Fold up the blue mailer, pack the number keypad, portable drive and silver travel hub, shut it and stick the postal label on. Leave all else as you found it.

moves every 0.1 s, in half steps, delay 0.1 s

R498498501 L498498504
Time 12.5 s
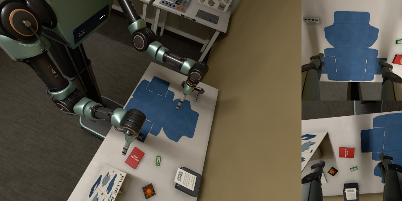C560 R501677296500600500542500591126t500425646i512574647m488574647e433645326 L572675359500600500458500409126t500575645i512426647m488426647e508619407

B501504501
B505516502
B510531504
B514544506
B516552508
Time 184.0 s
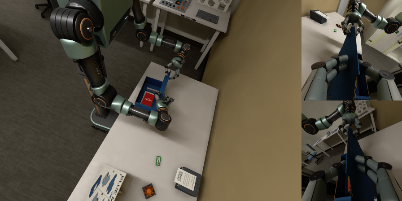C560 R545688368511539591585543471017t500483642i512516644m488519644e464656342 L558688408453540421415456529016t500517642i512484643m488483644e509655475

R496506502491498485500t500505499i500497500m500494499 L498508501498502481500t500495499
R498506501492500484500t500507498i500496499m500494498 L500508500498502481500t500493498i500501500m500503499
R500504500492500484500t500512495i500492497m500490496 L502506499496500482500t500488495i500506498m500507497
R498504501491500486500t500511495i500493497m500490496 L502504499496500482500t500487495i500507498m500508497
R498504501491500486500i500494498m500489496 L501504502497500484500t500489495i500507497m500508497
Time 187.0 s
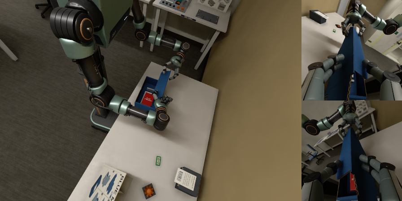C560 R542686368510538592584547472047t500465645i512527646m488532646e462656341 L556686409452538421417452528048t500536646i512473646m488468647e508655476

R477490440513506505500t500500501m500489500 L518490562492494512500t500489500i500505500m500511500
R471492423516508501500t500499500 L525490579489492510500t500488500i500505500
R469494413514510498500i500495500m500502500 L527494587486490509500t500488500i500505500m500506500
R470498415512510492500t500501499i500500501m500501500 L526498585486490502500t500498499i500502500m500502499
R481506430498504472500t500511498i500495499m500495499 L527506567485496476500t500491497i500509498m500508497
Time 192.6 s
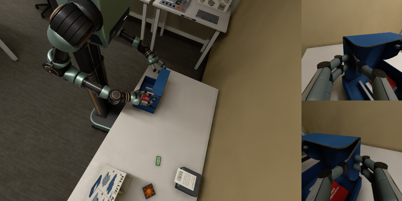C560 R529692365595524520520502402005t500490646i512515647m488511646e404645375 L547692420563525426424498435006t500511646i512486648m488490647e441647485

R495498503507484490500t500492500i500504500m500505500 L494500501489516496500t500506499i500496499m500496499
R496496500509468491500i500503499m500504500 L496498502488534499500t500505499i500498499
R496498495511452495500t500487499i500510498m500511499 L498498505488550503500t500512499i500491498m500489499
R497498493513440499500t500496500i500505499m500506500 L502498508490560507500t500504500i500496499m500493500
R496498491517434503500t500494500i500509499m500510500 L505498511489566514500t500506500i500493499m500489500
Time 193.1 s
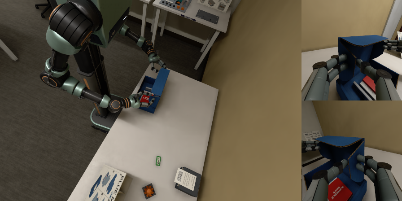C560 R527692365587517547546507412024t500480646i512522646m488520646e406648361 L545692421540517410409493459022t500520645i512479647m488482646e451649495

R497496488523436511500i500506499m500507500 L507496510489564523500i500496499m500493500
R500494485531436523500 L510494511490562535500i500497499m500498500
R504492485537438533500t500499500i500499501m500499500 L511494510490562551500t500501500i500502500m500502500
R507492486542446544500m500496500 L512492508494554562500t500496499i500501501m500502500
R510492489545456554500t500501500i500497501 L512492503497544570500t500491498i500505500m500506499
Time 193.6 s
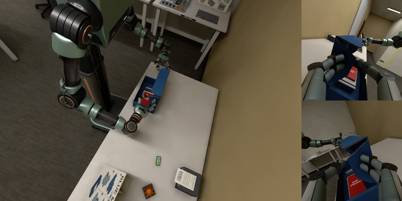C560 R525691362544508589581539457034t500476646i512528646m488527646e429654338 L547691424480508402409461515031t500523645i512475646m488475646e484655499

R511490495547472569500i500496501m500496501 L511490499505528582500t500486495i500508498m500510497
R511490499546486580500i500496500m500496500 L509490496514514593500t500486495i500510498m500511497
R507492501545492587500t500504499i500498500m500498500 L506492495519506597500t500507502i500500501m500499501
R507492501542496591500t500508498i500495499m500495499 L508492494520504596500i500496503m500494503
R512496501537500589500t500499500i500499500m500498500 L510496493525500592500i500493503m500492504
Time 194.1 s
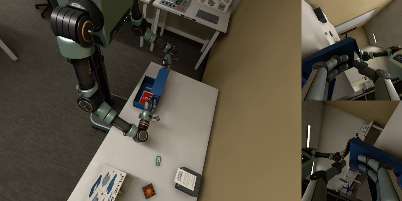C560 R528688359528489595529596502025t500480645i512522646m488522646e450656335 L551688424464489407479404520018t500517644i512482645m488482645e503656488

R515498500533504590500m500499500 L512498492531496591500t500506502i500493503m500493503
R515500500530506594500i500502501m500501501 L512500492534496592500i500493503m500494502
R513500499529504592500t500495500i500505501m500504501 L512500492533496590500t500504500i500491502m500493501
R514504498528502595500i500506501m500504501 L512504492537496593500i500491501m500494500
R515506500526500594500t500496500i500507500m500505500 L513508490537500591500i500490501
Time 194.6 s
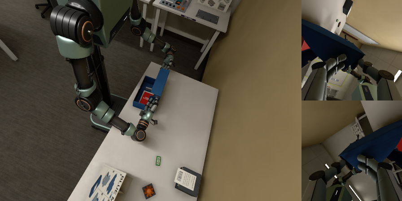C560 R532688358539491592455585528030t500476645i512522646m488523647e447656336 L554688423475491404552415494031t500524646i512478647m488474648e500656490

R515508500525498592500t500496500i500508500m500506500 L513510490537502589500t500504500i500489500m500495499
R516510501522494591500t500498500m500504500 L512510488537506584500t500502500i500492500m500497499
R518508511512476578500 L506510480538524568500m500500499
R518506525505460559500i500499500 L499508470533542548500m500502500
R514504520502468532500i500497500 L498504477519532527500i500498501m500503500
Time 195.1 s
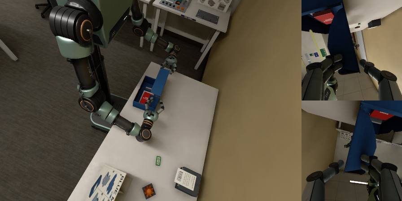C560 R536691360529505596407523527040t500472645i512530646m488529647e451656335 L557691420465505407591477465041t500528645i512469647m488470647e504655487

Rm500499500 L498500490509512509500i500502500m500503500
Ri500497500 Li500505500m500503500
Ri500497500m500498500 Li500506499m500503500
R489498505497498495500t500501500i500497500m500497500 L490500502497502495500t500499500m500503500
R473506513489494476500t500504500 L473508508493506475500t500497499
